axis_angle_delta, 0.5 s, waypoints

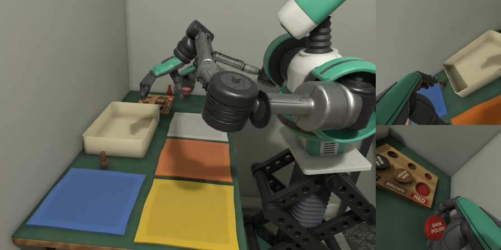R 437 -642 62, -1 -1 -100, 97 -26 -1, 49, tips 15 14 124, 24 78 125, 6 79 125, -10 42 57, -22 42 52. L 496 -26 244, 0 0 -100, -100 0 0, 96, tips 15 12 123, 21 -106 124, 4 -106 125, -13 -107 122, -28 -104 102. Base. Camera 409 823 557, 0 -90 -44, -100 -3 4

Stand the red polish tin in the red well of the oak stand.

right position: 6.8 2.9 1.5; rotation: 0.13 -0.02 -0.99 1.2; gripper: 3.5; thumb: 0.0 1.8 -0.2; index: -0.1 -0.8 -0.1; middle: -0.1 -1.1 -0.2; ring: 0.0 0.0 0.0; little: 0.0 0.0 0.0
left position: 0.0 0.0 0.0
base: 0.0 0.0 0.0
